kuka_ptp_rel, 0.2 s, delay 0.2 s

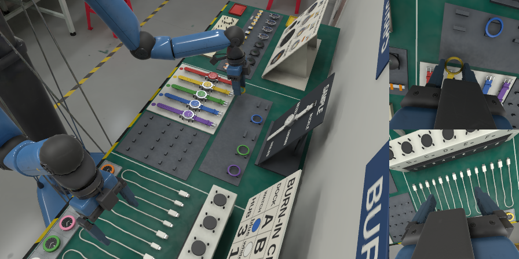R joints 2 10 122 0 -110 0, 527 -227 191, 38 0 -92, -2 -100 0, 94. L joints 31 22 80 6 -90 -27, 553 473 55, 24 2 -97, 7 -100 0, 43. Torso joints 702. Camera 796 -383 858, -29 56 -78, 88 48 2

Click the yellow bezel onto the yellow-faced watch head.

L: PTP_REL {A1 3.51, A2 -6.31, A3 7.91, A4 0.73, A5 -2.02, A6 -3.14}
L: GRIP(33.3)
